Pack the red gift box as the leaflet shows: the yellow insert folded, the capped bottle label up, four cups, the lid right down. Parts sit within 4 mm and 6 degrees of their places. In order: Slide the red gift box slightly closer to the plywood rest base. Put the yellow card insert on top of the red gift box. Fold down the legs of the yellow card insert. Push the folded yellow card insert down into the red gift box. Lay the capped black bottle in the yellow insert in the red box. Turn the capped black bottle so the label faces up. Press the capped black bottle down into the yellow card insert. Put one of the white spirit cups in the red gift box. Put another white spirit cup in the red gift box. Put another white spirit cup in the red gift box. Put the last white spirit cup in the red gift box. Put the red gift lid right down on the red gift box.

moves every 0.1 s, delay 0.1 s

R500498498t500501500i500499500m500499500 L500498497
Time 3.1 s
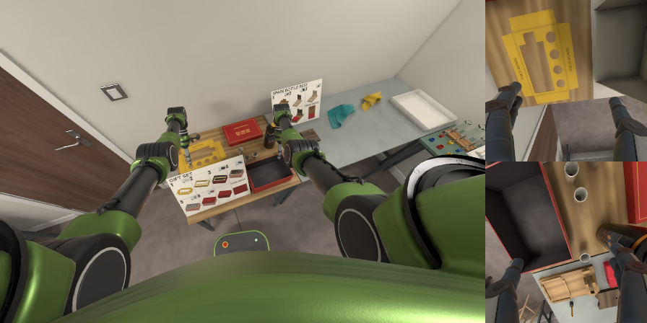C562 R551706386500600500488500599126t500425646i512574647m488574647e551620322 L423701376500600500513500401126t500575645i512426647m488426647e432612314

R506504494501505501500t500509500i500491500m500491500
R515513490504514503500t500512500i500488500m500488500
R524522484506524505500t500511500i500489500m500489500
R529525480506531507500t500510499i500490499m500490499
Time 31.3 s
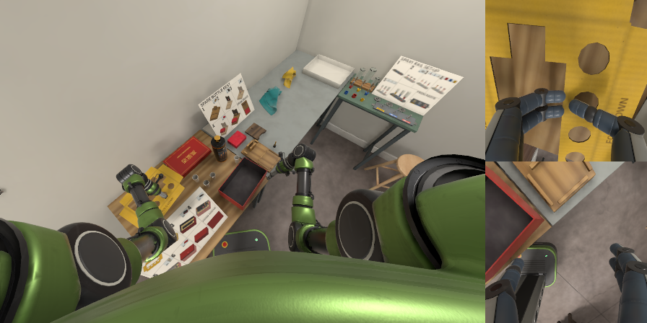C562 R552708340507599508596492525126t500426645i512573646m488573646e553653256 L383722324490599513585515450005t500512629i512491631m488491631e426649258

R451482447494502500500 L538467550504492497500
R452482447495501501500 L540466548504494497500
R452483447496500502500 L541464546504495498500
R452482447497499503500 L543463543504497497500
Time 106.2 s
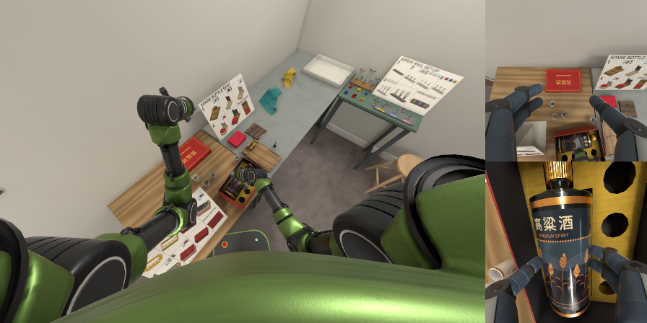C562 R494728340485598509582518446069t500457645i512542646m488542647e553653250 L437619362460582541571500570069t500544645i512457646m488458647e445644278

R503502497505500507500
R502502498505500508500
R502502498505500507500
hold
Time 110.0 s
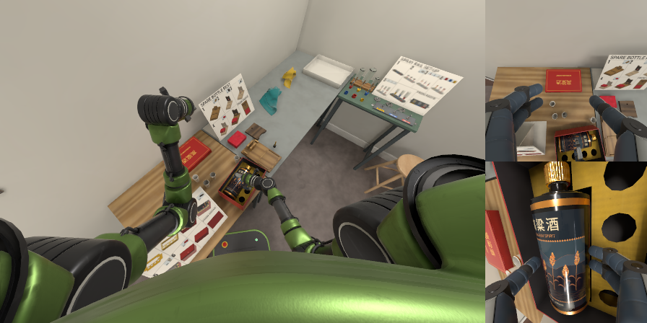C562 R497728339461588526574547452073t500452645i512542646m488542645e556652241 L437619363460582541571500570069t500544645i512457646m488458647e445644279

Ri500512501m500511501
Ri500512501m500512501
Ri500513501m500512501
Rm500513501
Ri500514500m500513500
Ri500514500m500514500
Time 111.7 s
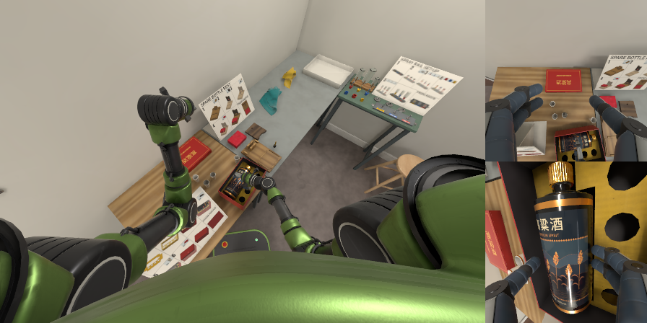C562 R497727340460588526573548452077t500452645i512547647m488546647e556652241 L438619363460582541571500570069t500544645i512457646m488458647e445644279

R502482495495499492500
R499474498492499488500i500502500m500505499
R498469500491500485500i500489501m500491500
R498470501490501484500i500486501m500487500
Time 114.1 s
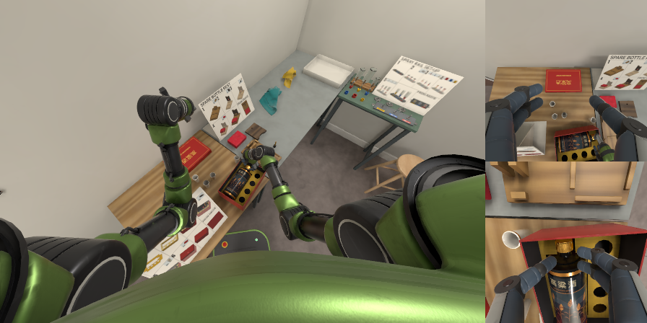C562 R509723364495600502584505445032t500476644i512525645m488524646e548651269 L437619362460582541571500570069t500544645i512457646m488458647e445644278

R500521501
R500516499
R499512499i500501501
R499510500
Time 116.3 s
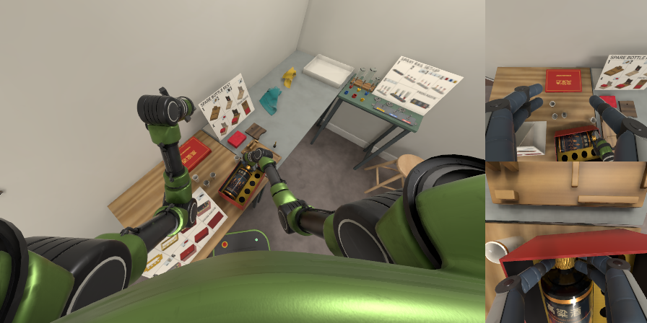C562 R510732365496600503584505445027t500475645i512519646m488519646e546650274 L437619362460582541571500570069t500544645i512457646m488458647e445644278

R501499498503500505500
R502498497504500507500
R502498497505500508500
R502497497505500508500
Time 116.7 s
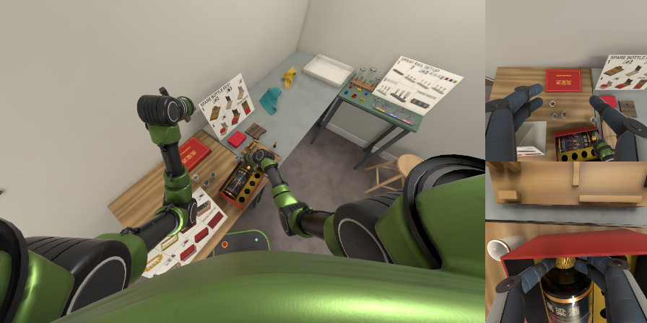C562 R510732365491599506583511446026t500476645i512519646m488519646e547650272 L437619362460582541571500570069t500544645i512457646m488458647e445644278

R502497498505500508500
R502497498505500508500i500496498
R502498498505500507500m500497499
R501499498504500505500i500496499m500497499
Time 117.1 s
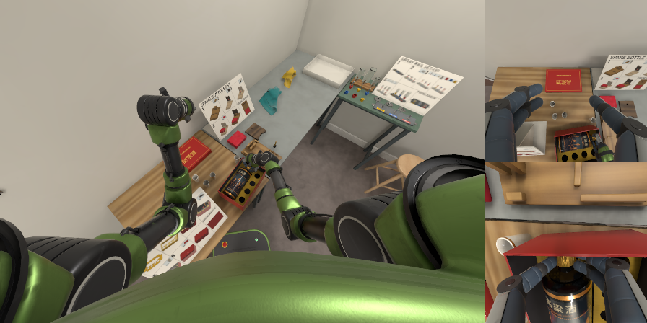C562 R510731364482598511582521446022t500478644i512517646m488518646e549651269 L437619362460582541571500570069t500544645i512457646m488458647e445644278

Rt500502500
hold
Rm500498500
Rt500502500i500497500
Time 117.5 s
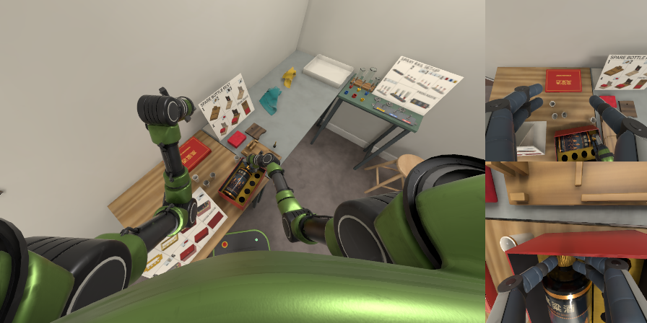C562 R510731364479597514581525447020t500479645i512516646m488516646e549651267 L437619362460582541571500570069t500544645i512457646m488458647e445644278

hold
Rt500503500m500498500
Ri500496499m500497499
hold
Rt500504499m500496499
Ri500496499
hold
Rt500502500i500498500m500499500
Rt500499500i500501500m500501500
Rt500498500i500502500m500502500
Rt500497500i500503500m500503500
Rt500496500i500504500m500504500
Rt500493500i500509500m500508500
Rt500495500
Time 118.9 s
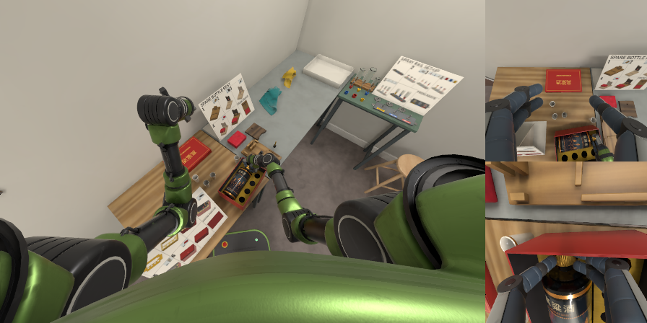C562 R510731364479597514581525447023t500477645i512517646m488517646e549651267 L437619362460582541571500570069t500544645i512457646m488458647e445644278

Rt500498500
Rm500503500
Ri500503501m500502501
R501498499i500503501
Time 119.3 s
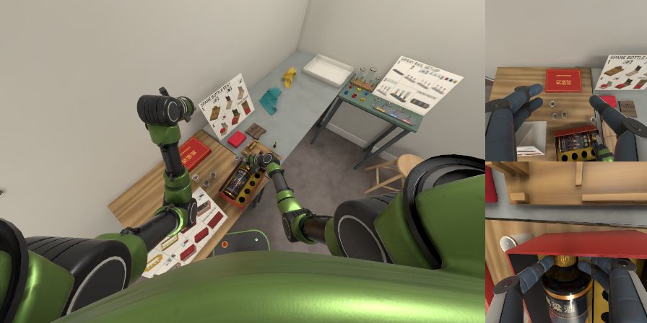C562 R510731364479597514581525447035t500473645i512525646m488525646e549651267 L437619362460582541571500570069t500544645i512457646m488458647e445644278

R501494498
R503487497t500491500i500513500m500510500
R504479496t500485500i500516500m500515500
R502476491i500513500
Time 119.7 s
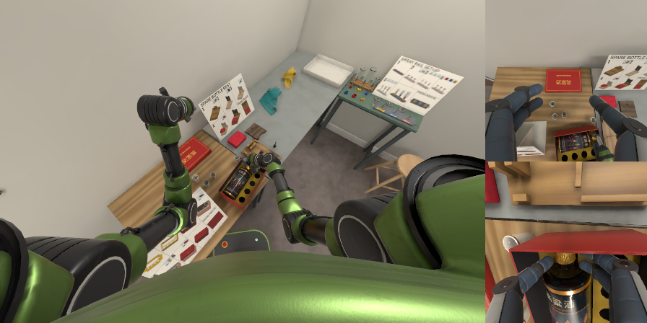C562 R511729364479597514581525447044t500469645i512531647m488529647e550652266 L437619362460582541571500570069t500544645i512457646m488458647e445644278

R495476483499500498500
R486482474497500496500
R478488468496501495500
R474493464496501494500
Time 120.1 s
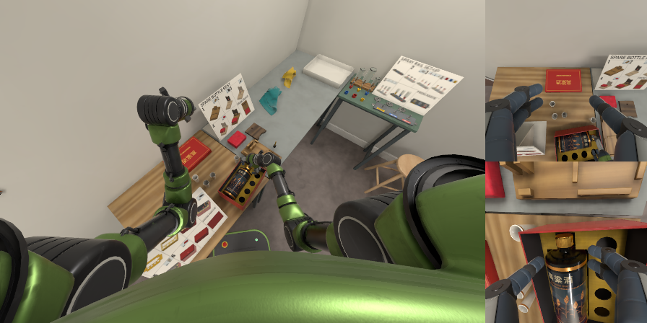C562 R509722358482598512582522447065t500458645i512541647m488540647e550652260 L437619362460582541571500570069t500544645i512457646m488458647e445644278

R472496462496500494500
R471498462496500494500
R471499462496500494500
R476504469497500495500
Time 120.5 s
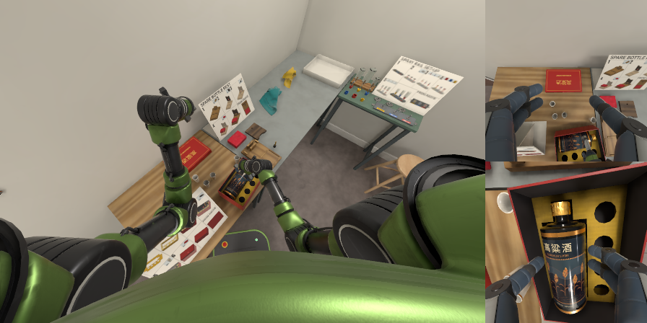C562 R500721347489599508583514445066t500458645i512541647m488540647e551653254 L437619362460582541571500570069t500544645i512457646m488458647e445644278

R484511480
R492515490
R496515496499500500500
R498512499
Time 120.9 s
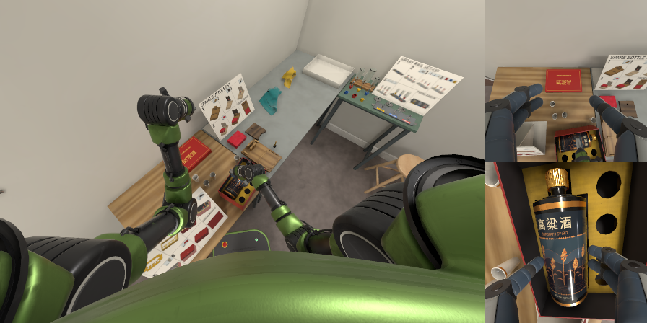C562 R495723340492600506583510445066t500458645i512541647m488540647e552653252 L437619362460582541571500570069t500544645i512457646m488458647e445644278

R499510500
R500509499
R500509499
R500508499
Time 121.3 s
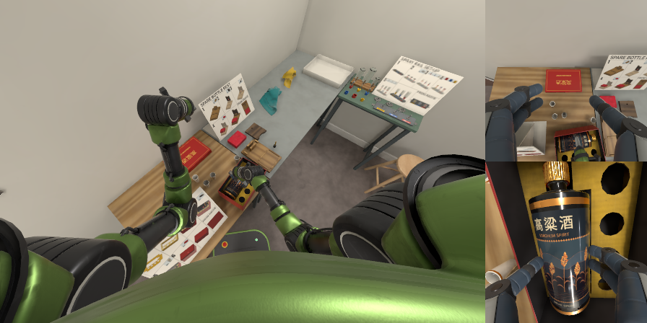C562 R494727340492600505583509445066t500457645i512541647m488540647e551653253 L437619362460582541571500570069t500544645i512457646m488458647e445644278

hold
Ri500499500
Rt500504500i500498500m500497500
Rt500507500i500495500m500495500
hold
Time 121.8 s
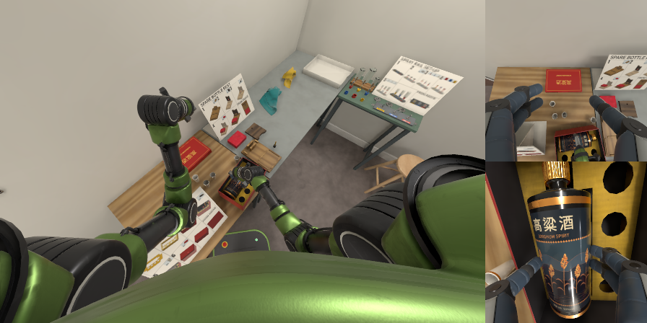C562 R494728341492600506583510445069t500456645i512542647m488542646e551653254 L437619362460582541571500570069t500544645i512457646m488458647e445644278

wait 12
R503503497501500502500
R504503496503500504500
R505504495504500506500
R506504495504500507500
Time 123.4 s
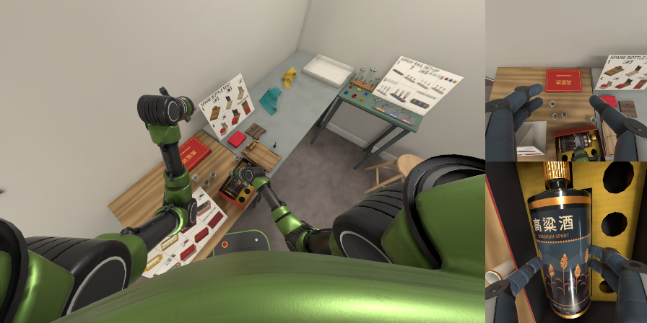C562 R494728340489599507583513445069t500456645i512542647m488542646e552653252 L437619362460582541571500570069t500544645i512457646m488458647e445644278

R506504495504500508500
R505504496505500508500
R504504496505500508500
R503504497506500508500
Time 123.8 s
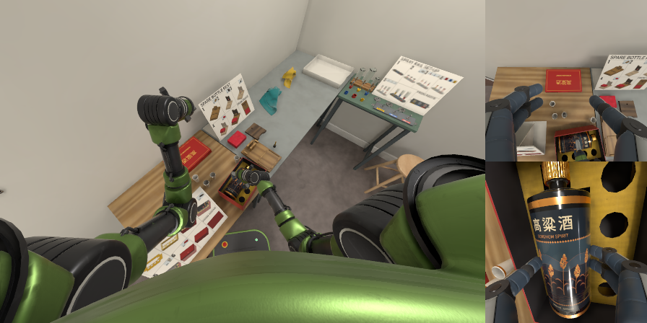C562 R495728340480597512581523446069t500456645i512542647m488542646e554653248 L437619362460582541571500570069t500544645i512457646m488458647e445644278

R503505497506500509500
R503505497506500509500
hold
hold
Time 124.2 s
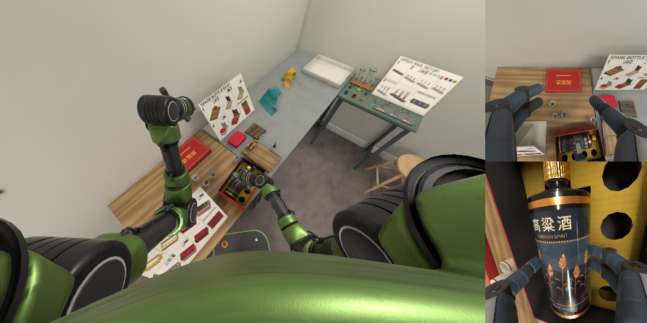C562 R496729339472594518578534448069t500455645i512542647m488542646e555652245 L437619362460582541571500570069t500544645i512457646m488458647e445644278

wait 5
R500502499i500497500
R500500498t500506500m500497500
R501498498t500502500i500499500m500499500
R501496498t500499500i500501500m500501500
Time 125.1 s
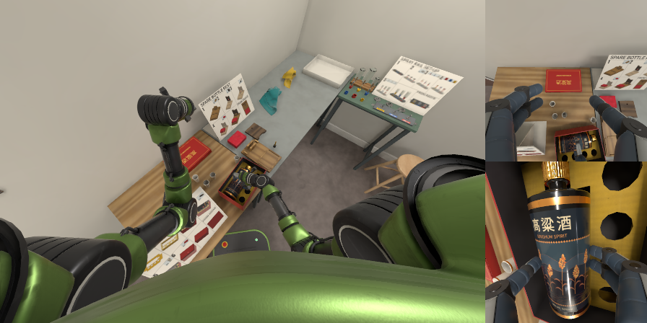C562 R496729339471594519578535448069t500455645i512541646m488541646e555652244 L437619362460582541571500570069t500544645i512457646m488458647e445644278

R500496499t500498500i500502500m500502500
Rt500497500i500504500m500504500
R500498499t500495500i500505500m500505500
R500498499t500494500i500509500m500509500
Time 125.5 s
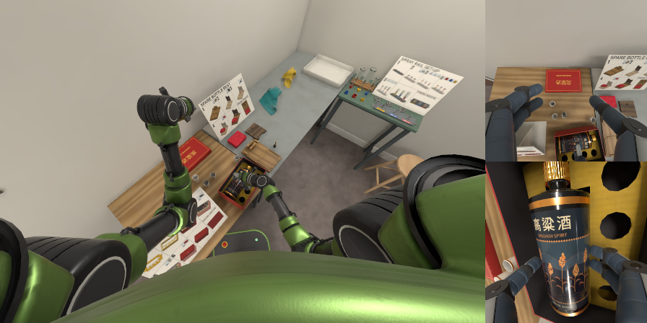C562 R497728338470594519578535448072t500454645i512542646m488542646e555652242 L437619362460582541571500570069t500544645i512457646m488458647e445644278

R501495498i500507500m500507500
R502491498
R504487497
R505483497
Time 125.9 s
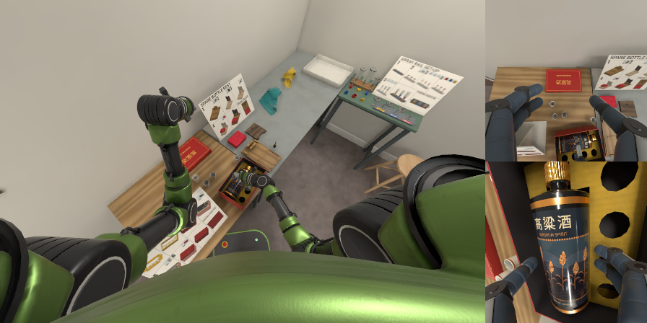C562 R497727338470593519578536448086t500448645i512551646m488551646e556652242 L437619362460582541571500570069t500544645i512457646m488458647e445644278

R504475496498500497500
R503467497496500494500
R502464498495500492500
R502466498496500492500
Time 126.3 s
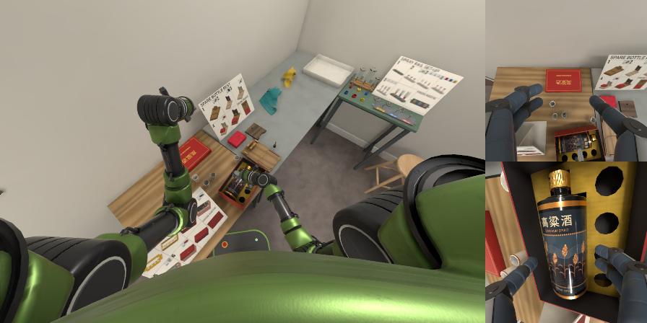C562 R498719337472594518579533448087t500447645i512551646m488551646e556652240 L437619362460582541571500570069t500544645i512457646m488458647e445644278

R501477499497500495500
R500487499
hold
hold
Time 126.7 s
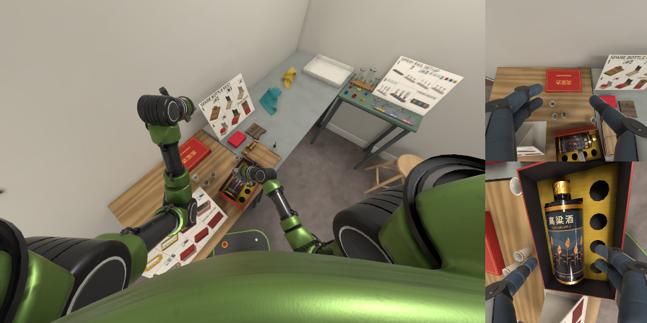C562 R499711337479597514581526447087t500447645i512551646m488551646e557652240 L437619362460582541571500570069t500544645i512457646m488458647e445644278

hold
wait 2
R511492501
R522485502500501500500
R534476504
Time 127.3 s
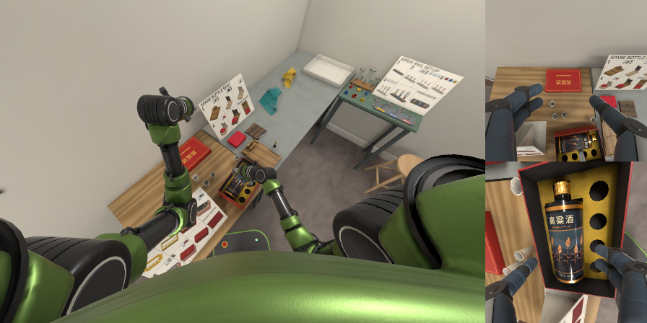C562 R499710337479597514581525447087t500447645i512551646m488551646e557652240 L437619362460582541571500570069t500544645i512457646m488458647e445644278

R539471504499500500500
R538472504
R532476503500499499500
R521485501
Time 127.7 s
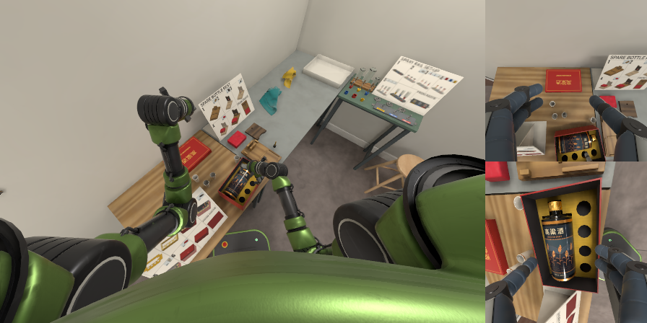C562 R511702339478597513580525446087t500447645i512551646m488551646e555652237 L437619362460582541571500570069t500544645i512457646m488458647e445644278

hold
hold
hold
hold
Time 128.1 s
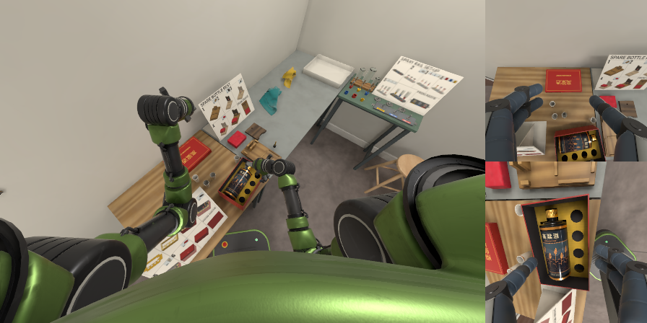C562 R516698339479597513581525447087t500447645i512551646m488551646e554651237 L437619362460582541571500570069t500544645i512457646m488458647e445644278

B501499503
B502496513
R500499500 B504492528
B507487543
B510484554
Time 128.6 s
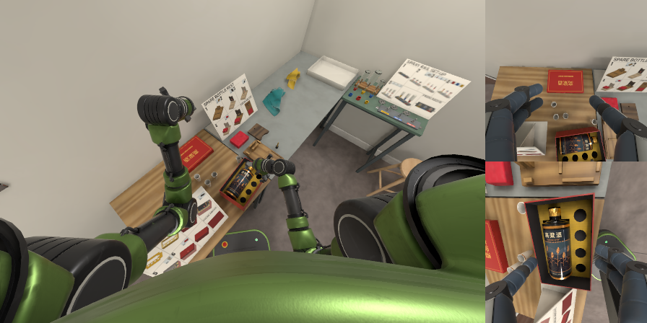C562 R516698339479597514581525447087t500447645i512551646m488551646e555652237 L438619362460582541571500570069t500544645i512457646m488458647e445644279

B511481564
B512480571
B513478574
B513479574
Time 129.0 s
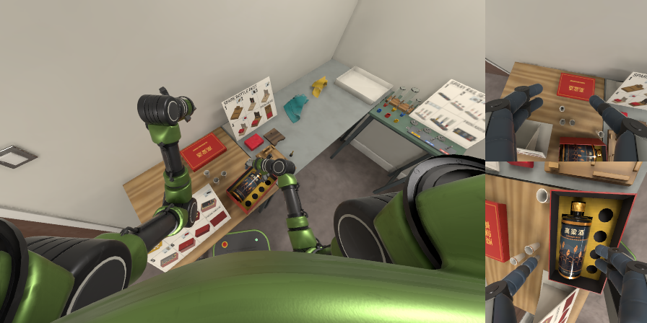C562 R516698340479597513581525447087t500447645i512551646m488551646e554652237 L437619362460582541571500570069t500544645i512457646m488458647e444644278

B513480571
B512481565
B510483555
B507487544
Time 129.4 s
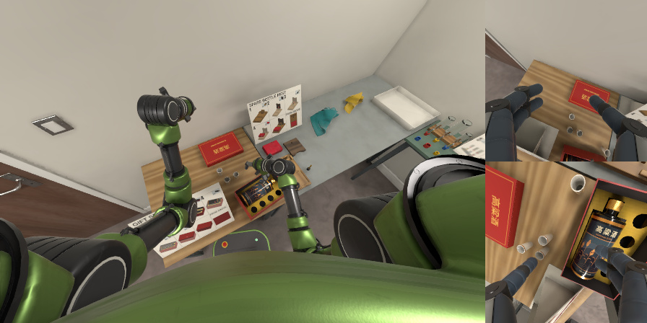C562 R516698339479597513581525447087t500447645i512551646m488551646e554652237 L437619362460582541571500570069t500544645i512457646m488458647e444644278

R500499498 B505492530
B502496515
hold
hold
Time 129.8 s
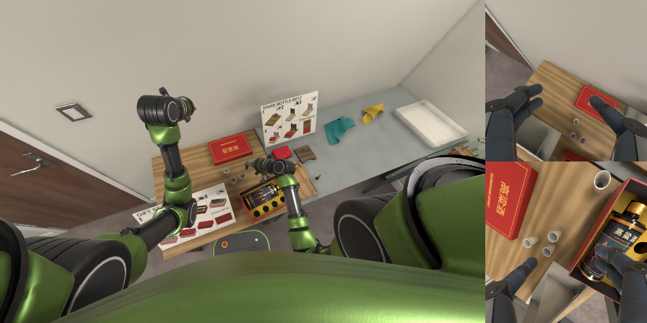C562 R516698339479597513581525447087t500447645i512551646m488551646e554651236 L437619362460582541571500570069t500544645i512457646m488458647e444644277

hold
hold
hold
R497504504501491496500t500506500i500494500m500493500
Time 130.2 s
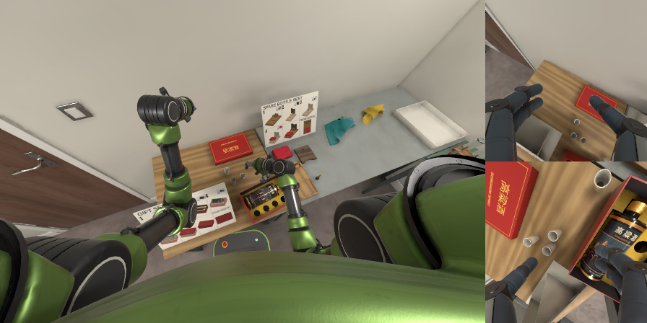C562 R516698339479597514581525447087t500447645i512551646m488551646e554652237 L438619362460582541571500570069t500544645i512457646m488458647e445644278

R492509507501481492500t500512500i500488500m500487500
R487515511501471488500t500512500i500487500
R485520513501465487500t500512500i500488500m500488500
R485524515500461488500t500512500i500488500m500488500
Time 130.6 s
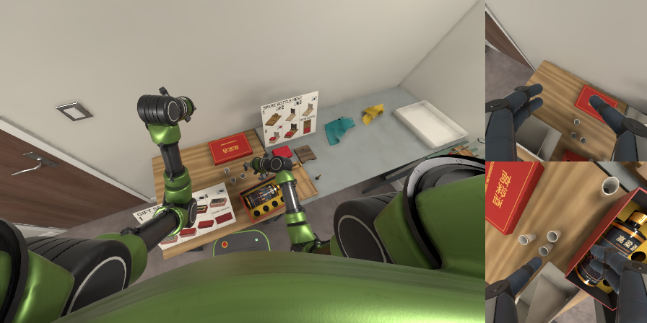C562 R514701341484598511590519461068t500457645i512542646m488542646e553652243 L437619362460582541571500570069t500544645i512457646m488458647e444644278

R485527515499460490500t500512500i500488500m500488500
R484527517498459492500t500512500i500488500m500488500
R483527518498459493500t500512500i500488500m500488500
R483525518498458494500t500512500i500488500m500488500
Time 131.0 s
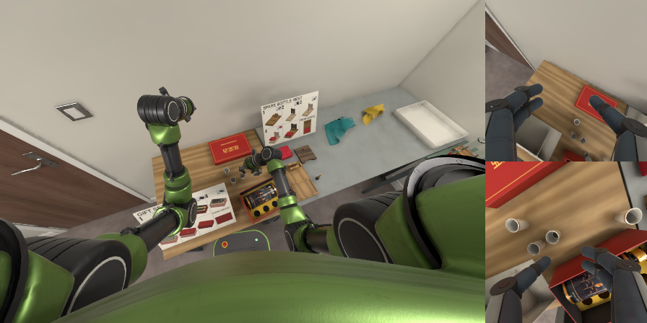C562 R510708346492600507600508498045t500468645i512531647m488530646e550652259 L437619362460582541571500570069t500544645i512457646m488458647e445644278

R485523516498460494500t500512500i500488500m500488500
R488518512497466496500t500504499i500497499m500498499
R492513507498474497500t500511496i500492497m500492497
R496506503498484498500t500502500i500499500m500499500
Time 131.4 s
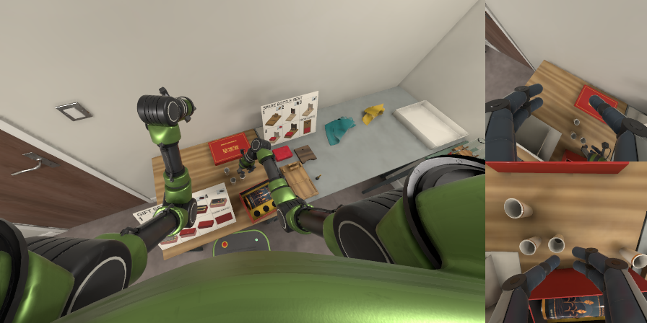C562 R505718352499600501588500548017t500483645i512517647m488516646e545649277 L437619362460582541571500570069t500544645i512457646m488458647e445644278

R499502500499492499500t500509497i500493498m500493498
Rt500513495i500489497m500489497
R500500499500499500500t500499501i500501501m500501501
Rt500503500i500498500m500498500
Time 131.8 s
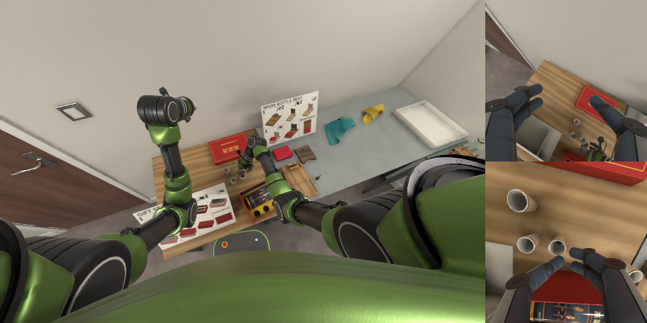C562 R504720353500600500580500560002t500491642i512511644m488511644e543647282 L438619362460582541571500570069t500544645i512457646m488458647e445644278

Rt500491504i500505503m500505503
hold
Rt500494502
hold
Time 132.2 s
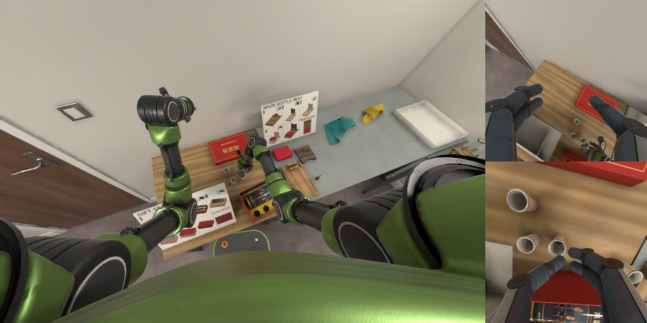C562 R504720353500600500580500560004t500490644i512511646m488511646e542647282 L437619362460582541571500570069t500544645i512457646m488458647e445644278

Ri500501500
Rm500501500
hold
R500504499
R499514499
R499522500
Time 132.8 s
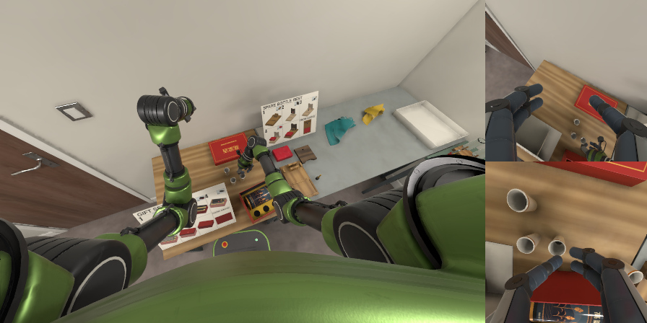C562 R504720353500600500580500560010t500486645i512513646m488513646e542647283 L437619362460582541571500570069t500544645i512457646m488458647e445644278

R499525500
R499524500
R500521499
R500517498
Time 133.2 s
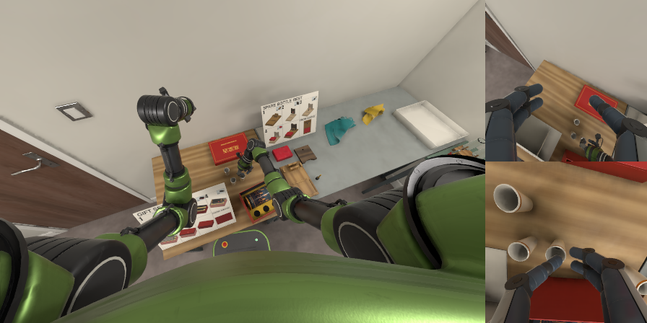C562 R503728353500600499580500560011t500486645i512513646m488514646e542646285 L437619362460582541571500570069t500544645i512457646m488458647e445644278

hold
hold
hold
Rt500504500i500495500m500495500
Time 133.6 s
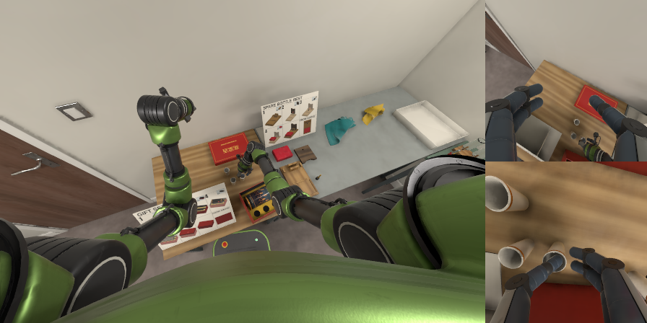C562 R503732353500600500580500560011t500486645i512513646m488514646e541645286 L437619362460582541571500570069t500544645i512457646m488458647e445644278

hold
Rt500504500
Rt500504500i500495500m500495500
Rt500504500i500495500m500495500
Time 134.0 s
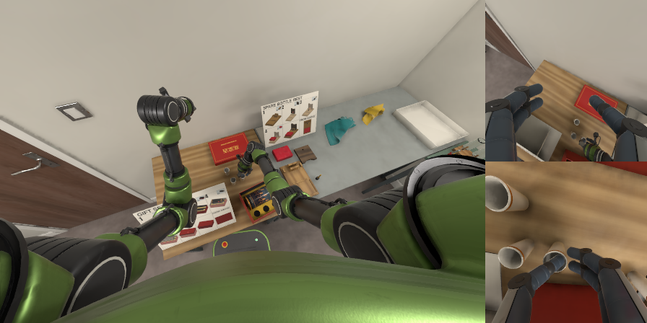C562 R503732353500600500580500560004t500489645i512510647m488510647e541645286 L437619362460582541571500570069t500544645i512457646m488458647e445644278

Rt500504500
Rt500502499i500498499m500498499
Rt500506496i500496497m500495497
Rt500511494i500492496m500492496
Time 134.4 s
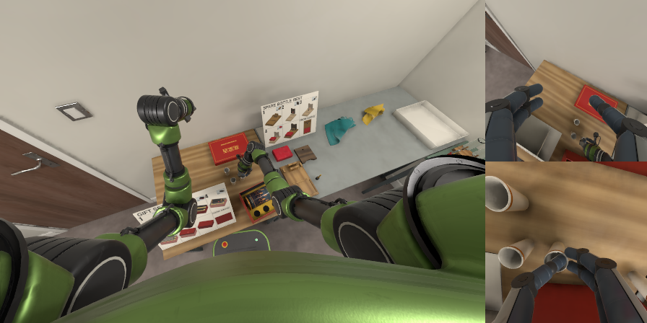C562 R503732353500600500580500560000t500492646i512506647m488506647e541645286 L437619362460582541571500570069t500544645i512457646m488458647e445644278

Rt500511494i500491496m500492496
hold
Rm500492496
R500497500
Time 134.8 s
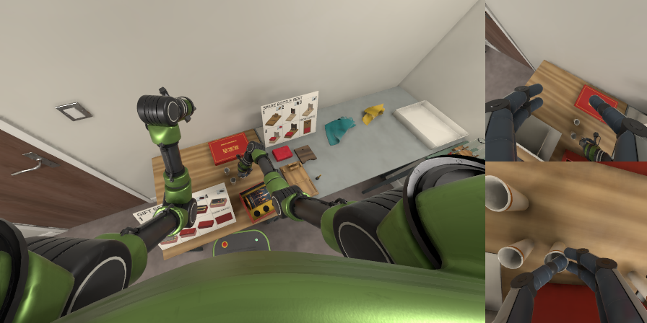C562 R503732353500600500580500560000t500493644i512505646m488505646e541645286 L437619362460582541571500570069t500544645i512457646m488458647e445644278

R500488500t500509496
R500476500501500501500
R501459498
R502445493502502502500
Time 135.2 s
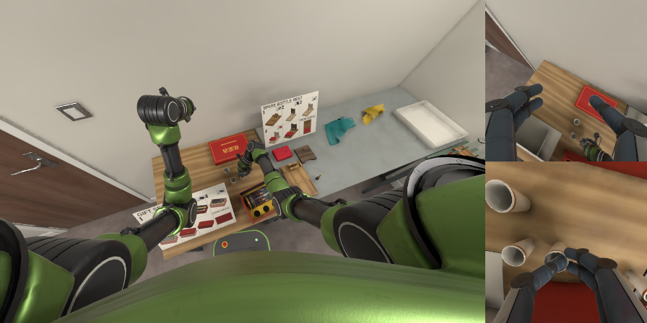C562 R503729353500600500580500560000t500493644i512505646m488505646e542646285 L437619362460582541571500570069t500544645i512457646m488458647e445644277

R506444478505505506500
R511450461508509511500
R516459446509510513500
R519463439509509512500
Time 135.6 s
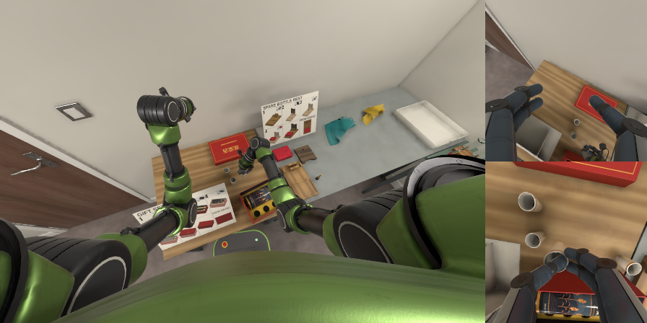C562 R504712348494600505583502556000t500493644i512505646m488505646e546650272 L438619362460582541571500570069t500544645i512457646m488458647e445644277

R522464438510509509500
R524467439509508506500
R524478439504507501500
R524492437498505496500
